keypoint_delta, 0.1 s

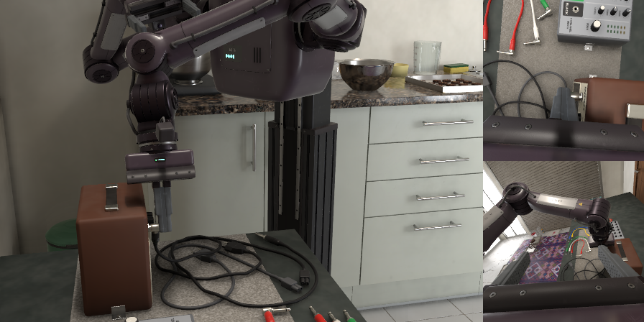R -147 54 1202, 47 27 -84, -88 25 -41, 110. L -128 368 874, 9 93 -35, -98 2 -22, 0. Camera 505, 0 28 96, 100 0 0

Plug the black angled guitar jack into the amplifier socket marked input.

R496501499500499500500500501 L516496506481499495514499503
